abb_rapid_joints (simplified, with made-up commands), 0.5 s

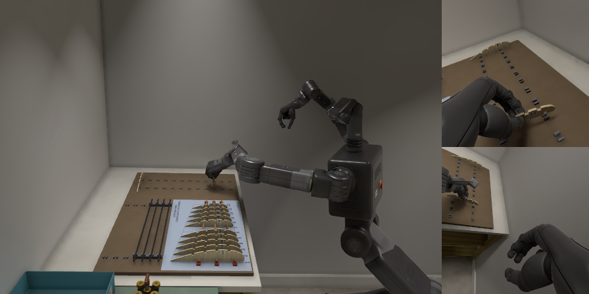R joints 131 50 -73 111 -88 103 -120, 431 -205 332, 0 0 -100, 100 0 0, 14, tips 15 32 125, 23 62 125, 7 61 125, -10 40 66, -22 40 59. L joints 102 17 -98 73 52 -61 105, 706 32 70, 25 -35 -90, -89 -46 -6, 0, tips 15 -40 124, 23 -54 125, 6 -54 125, -10 -41 56, -22 -42 51. Torso joints 194. Base. Camera -242 1615 820, 48 -82 -31, -86 -51 4
T_ROB_R: MoveAbsJ [131.2,50.4,-73.3,110.8,-87.8,103.5,-119.9], v10, fine, tool0;
T_ROB_R: g_MoveTo 14.3;
T_ROB_R: Set_thumb [14.7,31.9,124.6];
T_ROB_R: Set_index [23.3,61.6,125.2];
T_ROB_R: Set_middle [6.7,60.9,125.1];
T_ROB_R: Set_ring [-9.8,40.5,65.7];
T_ROB_R: Set_little [-21.5,39.6,59.1];
T_ROB_L: MoveAbsJ [102.1,17.4,-98.4,73.3,52.1,-61.0,104.6], v10, fine, tool0;
T_ROB_L: g_MoveTo 0.0;
T_ROB_L: Set_thumb [14.8,-40.5,124.1];
T_ROB_L: Set_index [23.2,-54.3,125.5];
T_ROB_L: Set_middle [5.8,-54.4,124.8];
T_ROB_L: Set_ring [-9.8,-41.5,56.3];
T_ROB_L: Set_little [-21.9,-41.9,50.9];
Set_torso [194.4];
Set_base [0.0,0.0,0.0];

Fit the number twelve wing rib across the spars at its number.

T_ROB_R: MoveAbsJ [131.2,50.4,-73.3,110.8,-87.8,103.5,-120.0], v10, fine, tool0;
T_ROB_R: g_MoveTo 14.5;
T_ROB_R: Set_thumb [14.7,31.9,123.9];
T_ROB_R: Set_index [23.5,62.0,125.4];
T_ROB_R: Set_middle [6.7,61.4,125.1];
T_ROB_R: Set_ring [-9.9,40.9,65.1];
T_ROB_R: Set_little [-21.3,39.5,58.9];
T_ROB_L: MoveAbsJ [102.9,38.6,-93.1,80.3,85.5,-43.4,46.6], v200, fine, tool0;
T_ROB_L: Set_thumb [17.2,-59.2,116.6];
T_ROB_L: Set_index [21.2,-44.6,121.7];
T_ROB_L: Set_middle [5.4,-46.6,121.1];
T_ROB_L: Set_ring [-9.8,-43.4,55.5];
T_ROB_L: Set_little [-21.6,-42.0,50.7];
